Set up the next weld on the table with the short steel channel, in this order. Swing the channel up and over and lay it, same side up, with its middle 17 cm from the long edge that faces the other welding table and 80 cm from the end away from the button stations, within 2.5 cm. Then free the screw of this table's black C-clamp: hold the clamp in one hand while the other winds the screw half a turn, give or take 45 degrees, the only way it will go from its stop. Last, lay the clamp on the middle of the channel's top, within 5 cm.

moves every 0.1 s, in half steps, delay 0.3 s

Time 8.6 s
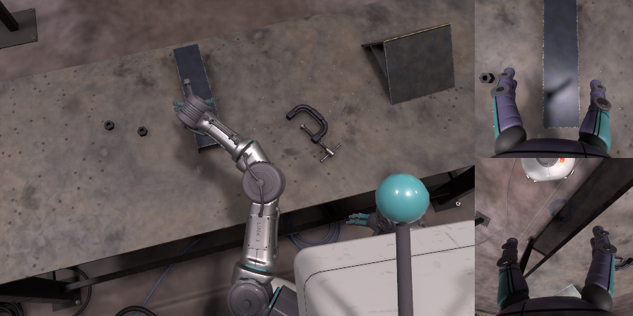C569 R574720291500600500414500551083t500450596i508549597m492549597e595669241 L473732384486578561597500523083t500550596i508451597m492451597e513703315

L500500500
hold
L498502502
L497518508
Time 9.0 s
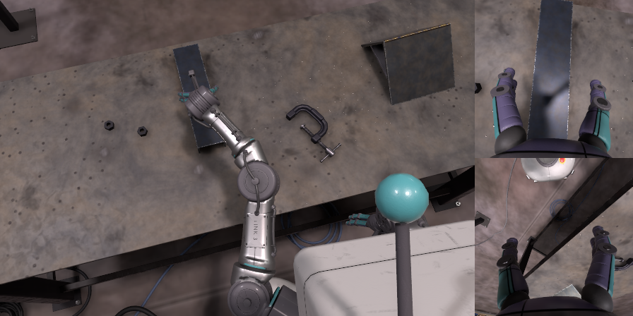C569 R574720291500600500414500551083t500450596i508549597m492549597e595669240 L474732387485577562597498526083t500550596i508451597m492451597e512704315

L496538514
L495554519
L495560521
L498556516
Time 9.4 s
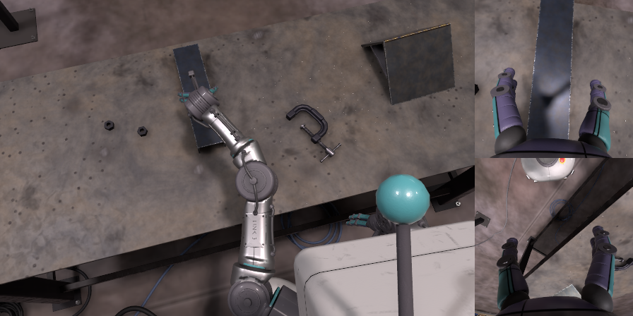C569 R574720291500600500414500551083t500450596i508549597m492549597e595669240 L473736389485577562597498526083t500550596i508451597m492451597e510707316

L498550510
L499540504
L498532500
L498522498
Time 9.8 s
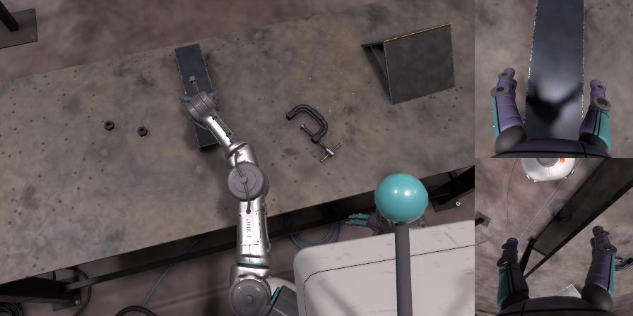C569 R574720291500600500414500551083t500450596i508549597m492549597e595669240 L472749393485577562597498526083t500550596i508451597m492451597e506714317

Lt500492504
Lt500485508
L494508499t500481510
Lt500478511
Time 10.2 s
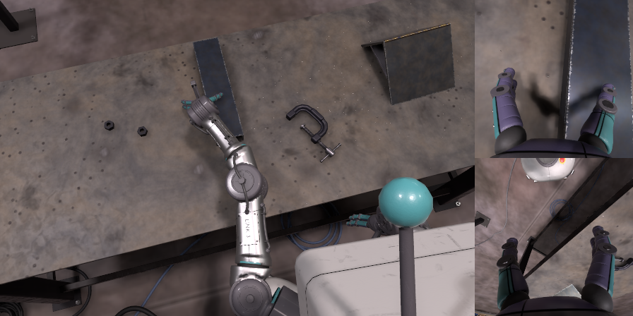C569 R574720291500600500414500552083t500450596i508549597m492549597e595669240 L473752393487577563596496526083t500563588i508451597m492451597e505716317

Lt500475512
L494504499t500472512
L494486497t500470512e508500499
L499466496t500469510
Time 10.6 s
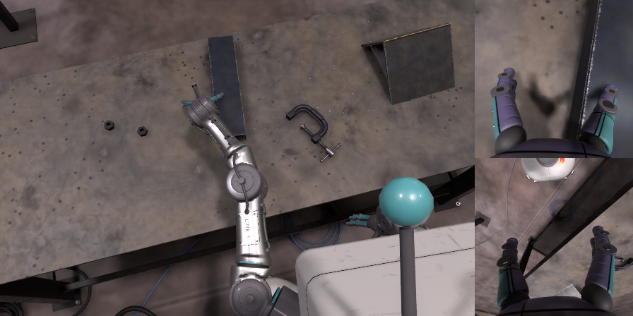C569 R574720291500600500414500551083t500450596i508549597m492549597e595669240 L473752393487577563597495526083t500562589i508451597m492451597e505716317

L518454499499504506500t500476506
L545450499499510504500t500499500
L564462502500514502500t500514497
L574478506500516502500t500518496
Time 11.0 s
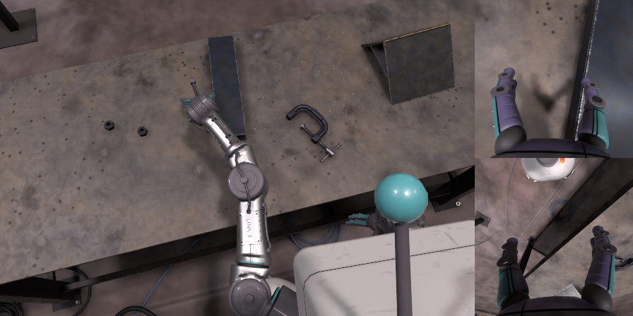C569 R574720291500600500414500551083t500450596i508549597m492549597e595669240 L475744392487577563597497524069t500531601i508451597m492451597e508713317

L566486506500514500500t500513496
L548490504500512500500
L524496502
L508498499
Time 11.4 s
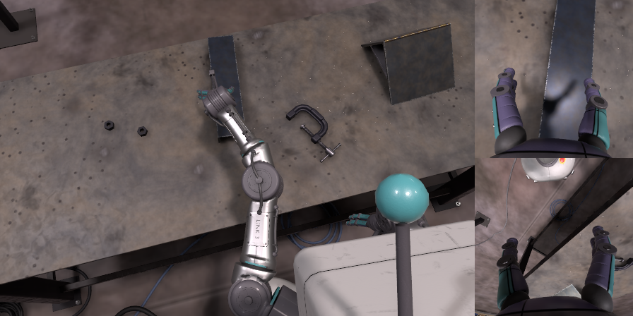C569 R574720291500600500414500552083t500450596i508549597m492549597e595669240 L489740393492577564599498514083t500547597i508451597m492451597e516709316

Lt500501500
hold
L500504502
L499520508
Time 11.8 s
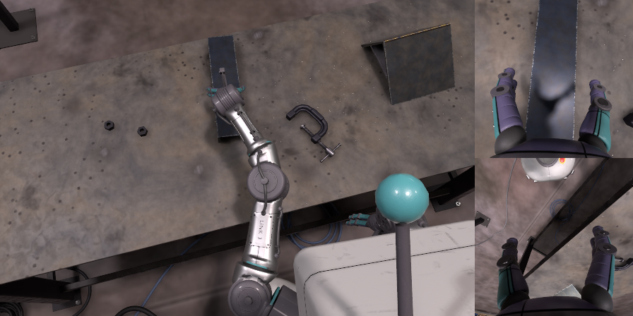C569 R574720291500600500414500551083t500450596i508549597m492549597e595669240 L492739394494577564599498511083t500550596i508451597m492451597e517708315

L500536514
L502544514
L502546511
L499540504
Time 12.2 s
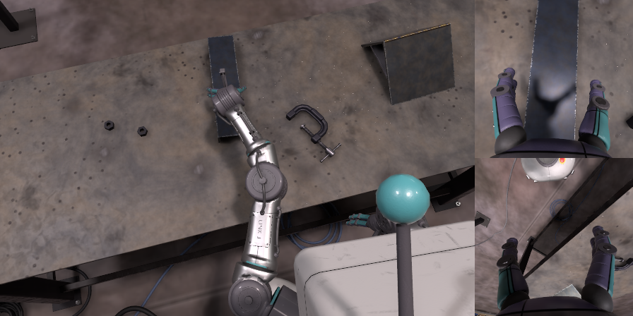C569 R574720291500600500414500551083t500450596i508549597m492549597e595669240 L492744395494577564599498511083t500550596i508451597m492451597e515711316

L500532500
L500518500
hold
hold
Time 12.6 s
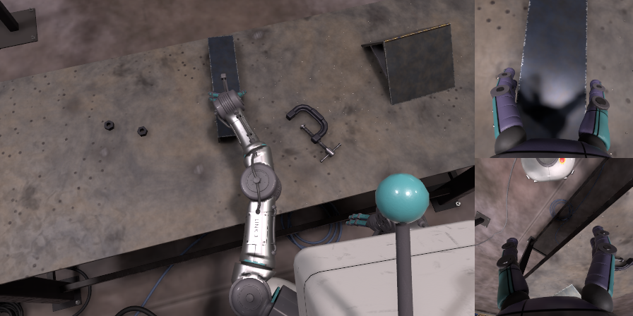C569 R574720291500600500414500551083t500450596i508549597m492549597e595669240 L492752397494577564599498511083t500550596i508451597m492450597e514716317

Li500502500
Li500505500
hold
Li500505500
Li500504500
Lt500499500i500501500m500502501
Lt500481505i500513503m500515505
Lt500462503i500528501m500530505
Lt500449496i500540497m500542502
